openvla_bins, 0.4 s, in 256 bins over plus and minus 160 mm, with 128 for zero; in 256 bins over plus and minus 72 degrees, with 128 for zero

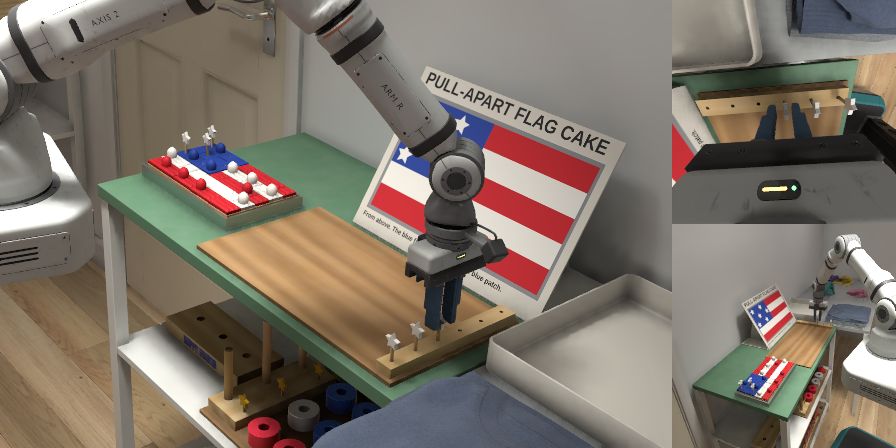R 146 129 1412, -5 89 45, -77 25 -59, 22. Base. Camera 803, 5 -89 -45

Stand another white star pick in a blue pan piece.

128 128 128 128 128 128 0 128 128 128
